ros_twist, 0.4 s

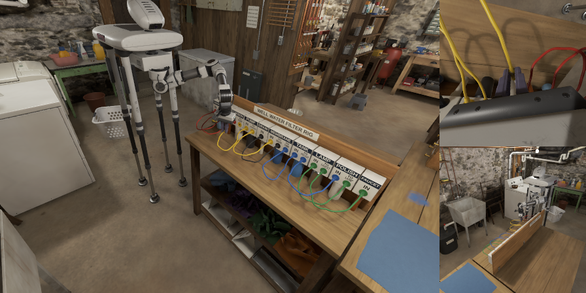R 760 100 1001, -6 11 -99, -93 -37 1, 11. Base. Camera 1478 -626 1625, -58 56 -59, 67 74 4

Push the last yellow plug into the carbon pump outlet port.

twist: {linear: {x: 0.004, y: 0.148, z: -0.002}, angular: {x: 0.42, y: 0.04, z: -0.82}}
gripper: {position: 0.000}
cmd_vel: {linear: {x: 0.000, y: 0.000}, angular: {z: 0.000}}
